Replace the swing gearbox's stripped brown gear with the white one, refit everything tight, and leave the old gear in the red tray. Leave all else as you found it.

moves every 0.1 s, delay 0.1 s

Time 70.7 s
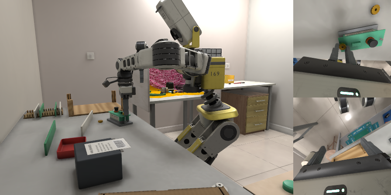C509 R491525574500600500500500400110e507487643 L474552475500600500470500595021e514490415

L500501502500466500500
L500501501500481500500
hold
hold
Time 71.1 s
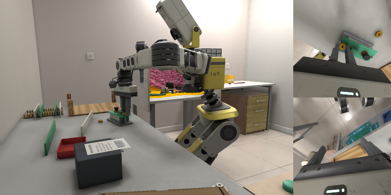C509 R491525574500600500500500400110e507487643 L474552476499600500427500568020e513490415

L501501500500523500510e501498499
L501500499500547500508
L501500498500556500500
L501500498500556500500
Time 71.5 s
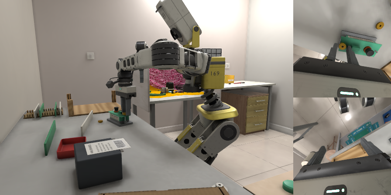C509 R491525574500600500500500400110e507487643 L474552476500600500453500588028e513490415

L500500497500556500500e502499499
L499499497500556500500
L498499498500555500500
L499500498500555500500
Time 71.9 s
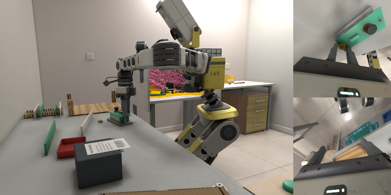C509 R491525574500600500500500400110e507487643 L474552475500600500534500594028e514490415

L498500498500556500500e501499499
L498500498500556500500
L497500499500556500500
L497500500500556500500
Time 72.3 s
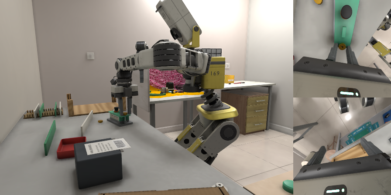C509 R491525574500600500500500400110e507487643 L474552474500600500593500538028e514490414

L498500501500556500500e497499503
L498501501500556500500
L498500501500556500500
L498500501500554500500
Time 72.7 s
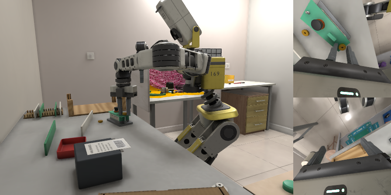C509 R491525574500600500500500400110e507487643 L473552474500600500590500456028e514491415

L498500501500545500500
L499500501500530500472e498497502
L500500500500495500500
L501500499500462500500
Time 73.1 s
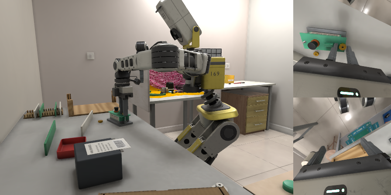C509 R491525574500600500500500400110e507487643 L472552474500600500545500411028e513491415

L502500498500447500500
L503500498500445500500
L503500499500444500500e503497498
L503500499500444500500
